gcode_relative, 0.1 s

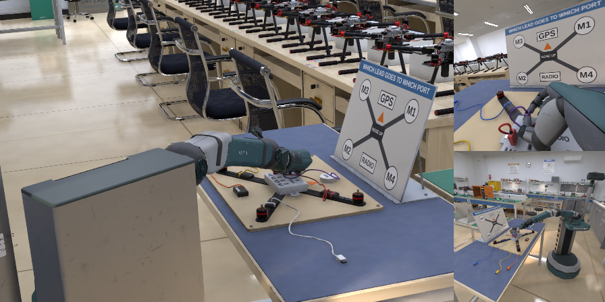R 366 -834 48, 69 -39 -61, -47 -88 3, 3, tips 18 34 106, 18 58 108, 7 45 63. Base. Camera -960 519 705, 73 -62 -30, -66 -75 -6

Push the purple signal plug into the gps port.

G91 G1 X0.4 Y0.1 Z-1.3 A0.0 B0.0 C0.0 S0.0
